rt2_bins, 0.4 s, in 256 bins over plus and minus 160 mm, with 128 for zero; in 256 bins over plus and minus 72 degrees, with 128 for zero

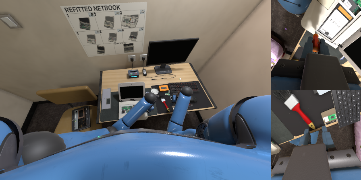R 358 -364 855, -1 1 -100, -18 -98 -1, 32. L 327 -116 867, 0 1 -100, 91 41 0, 20. Base. Head -5 60. Camera 96 -6 1614, 49 -4 -87, -8 -100 0

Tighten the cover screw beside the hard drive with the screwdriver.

0 128 128 128 128 128 128 167 128 128 123 128 128 128 255 128 128 128 128 128
